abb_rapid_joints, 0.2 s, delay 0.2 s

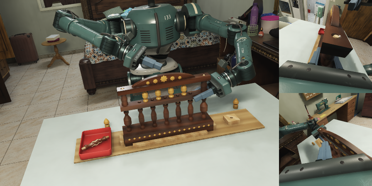R joints 125 45 -130 99 -1 21 -66, 563 -87 275, 42 82 -39, 86 -50 -12, 0. L joints 84 23 -98 48 -14 63 -93, 618 34 155, 0 -94 -34, -100 0 0, 33. Torso joints 338. Base. Camera 1441 -247 623, -89 8 -45, 14 98 -11
T_ROB_R: MoveAbsJ [124.6,45.0,-129.9,98.6,-0.9,20.7,-66.3], vmax, fine, tool0;
T_ROB_R: g_MoveTo 0.0;
T_ROB_L: MoveAbsJ [84.4,23.4,-98.0,47.9,-13.5,63.2,-92.9], vmax, fine, tool0;
T_ROB_L: g_MoveTo 32.7;
Set_torso [337.5];
Set_base [0.0,0.0,0.0];

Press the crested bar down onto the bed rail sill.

T_ROB_R: MoveAbsJ [126.0,32.4,-130.4,78.6,-11.3,41.2,-58.3], vmax, fine, tool0;
T_ROB_R: g_MoveTo 0.5;
T_ROB_L: MoveAbsJ [83.8,23.4,-97.4,47.6,-13.0,63.4,-93.7], vmax, fine, tool0;
T_ROB_L: g_MoveTo 0.0;
Set_base [-0.1,0.1,0.0];
